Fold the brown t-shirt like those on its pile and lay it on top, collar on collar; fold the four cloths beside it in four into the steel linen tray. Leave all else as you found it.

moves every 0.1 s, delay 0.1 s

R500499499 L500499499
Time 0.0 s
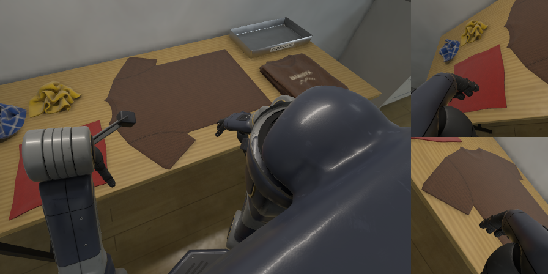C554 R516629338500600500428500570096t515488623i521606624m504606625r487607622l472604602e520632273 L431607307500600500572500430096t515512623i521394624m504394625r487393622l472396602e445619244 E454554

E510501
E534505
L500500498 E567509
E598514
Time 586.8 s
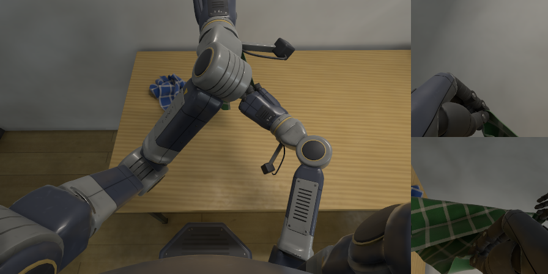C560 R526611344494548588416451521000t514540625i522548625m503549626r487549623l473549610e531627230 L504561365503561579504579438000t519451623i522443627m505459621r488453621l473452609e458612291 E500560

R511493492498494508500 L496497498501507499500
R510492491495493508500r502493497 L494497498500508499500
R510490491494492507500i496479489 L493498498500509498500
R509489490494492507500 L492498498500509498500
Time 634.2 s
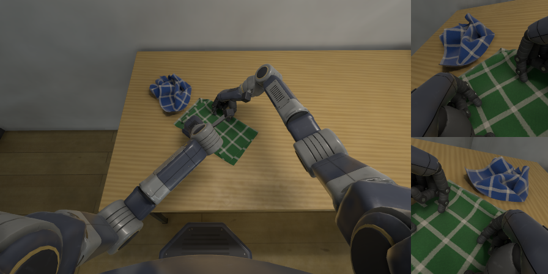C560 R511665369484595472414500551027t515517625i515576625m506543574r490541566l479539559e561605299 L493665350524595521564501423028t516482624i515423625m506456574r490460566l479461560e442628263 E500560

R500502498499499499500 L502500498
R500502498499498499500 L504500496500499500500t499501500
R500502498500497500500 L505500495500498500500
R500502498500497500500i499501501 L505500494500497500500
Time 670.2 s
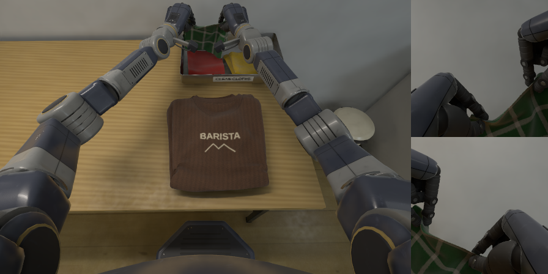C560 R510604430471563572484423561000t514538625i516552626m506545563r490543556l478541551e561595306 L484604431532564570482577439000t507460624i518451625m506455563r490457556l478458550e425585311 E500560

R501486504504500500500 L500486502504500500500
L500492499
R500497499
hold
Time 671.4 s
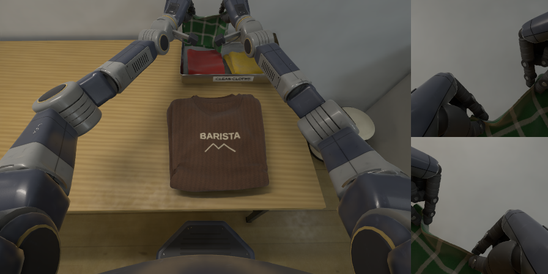C560 R510600432471560575483420558000t514538625i516552626m506545563r490543556l478541551e561592308 L484600433532560573481580443000t507460624i518451625m506455563r490457556l478458550e425583313 E500560

Le500505501
R500498498 Le500506500
Re499503502 Le500506500
Re499504502 Le501508500
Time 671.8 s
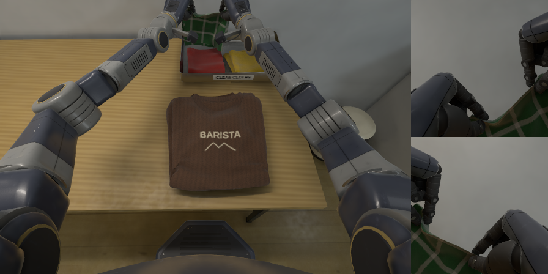C560 R510597432471560575483420558000t515538625i516552626m506545563r490543556l478541551e561593308 L484597433532560573481580443000t507460624i518451625m506455563r490457556l478458550e425583312 E500560

Re499505502 Le501509500
Le502511499
Le504513499
Re499504502 Le507517498
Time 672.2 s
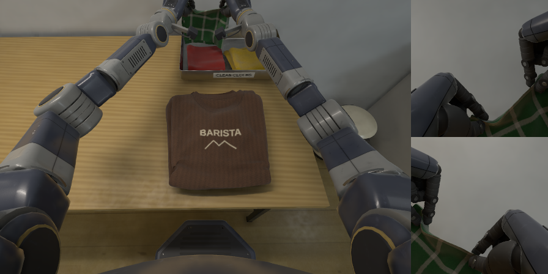C560 R510594432471560575483420558000t515538625i516552626m506545563r490543556l478541551e560593308 L484594433532560573481580442000t507460624i518451625m506455563r490457556l478458550e426585312 E500560

Re499504502 Le511520496
Re499504502 Le512520497
Re499504502 Le510516498
Le506511499
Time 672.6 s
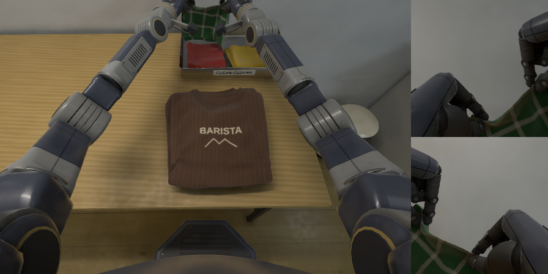C560 R510591432471560575483420558000t515538625i516552626m506545563r490543556l478541551e560592308 L484591433532560573481580442000t507460624i518451625m506455563r490457556l478458550e430590310 E500560

Le504507500
Le503505500
Le502503500
hold
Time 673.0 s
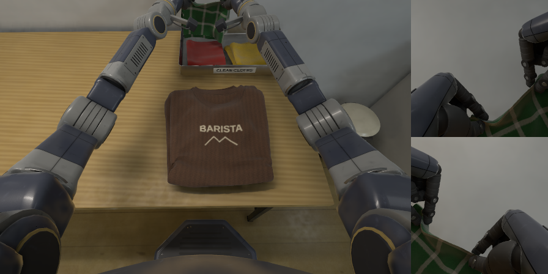C560 R510589432471560575483420558000t514538625i516552626m506545563r490543556l478541551e560592308 L484589433532560573481580442000t507460624i518451625m506455563r490457556l478458550e432591310 E500560

Le501501501
hold
hold
hold
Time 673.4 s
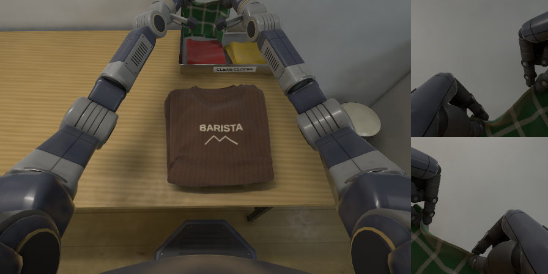C560 R510588432471560575483420558000t514538625i516552626m506545563r490543556l478541551e560592308 L484588433532560573481580442000t507460624i518451625m506455563r490457556l478458550e432591310 E500560

R500499497 L500498496
R500500494 L500498493 B503500500
R500500491 L501499490 B507500500
R500500490 L501500489 B510500500
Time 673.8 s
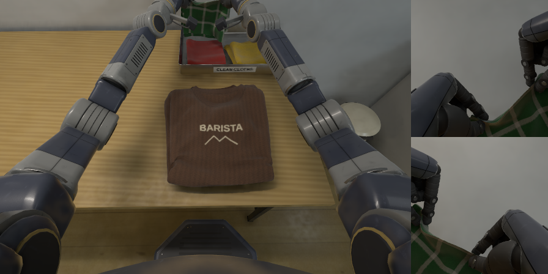C560 R510588432471560575483420558000t514538625i516552626m506545563r490543556l478541551e559594308 L484587432532560573481580443000t507460624i518451625m506455563r490457556l478458550e433594310 E500560

R500500491 L500500491 B509500500
R499500492 L499499492 B507500500
R499498493 L500497493 B504500500
hold
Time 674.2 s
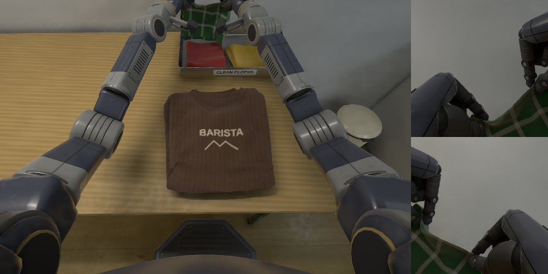C561 R510588428471560574483420558000t514538625i516552626m506545563r490543556l478541551e558598304 L484588428532560573481580442000t507460624i518451625m506455563r490457556l478458550e435598306 E500560

hold
hold
hold
hold
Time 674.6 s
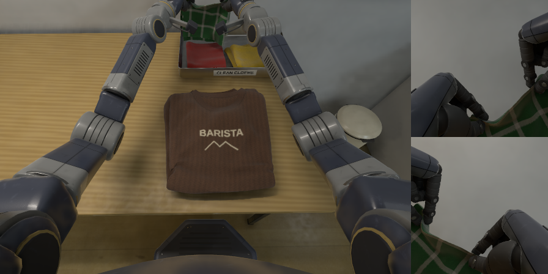C560 R510588428471560575483420558000t514538625i516552626m506545563r490543556l478541551e558598305 L484588428532560573481580443000t507460624i518451625m506455563r490457556l478458550e435598306 E500560

hold
hold
hold
hold
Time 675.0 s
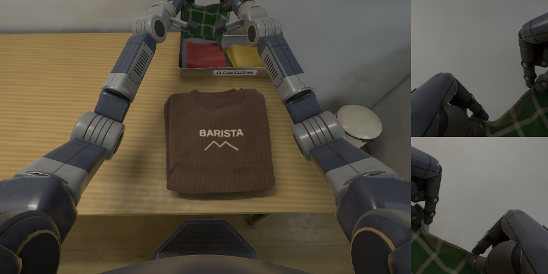C560 R510588428471560575483420558000t514538625i516552626m506545563r490543556l478541551e558598305 L484588428532560573481580443000t507460624i518451625m506455563r490457556l478458550e435598306 E500560

hold
hold
hold
hold
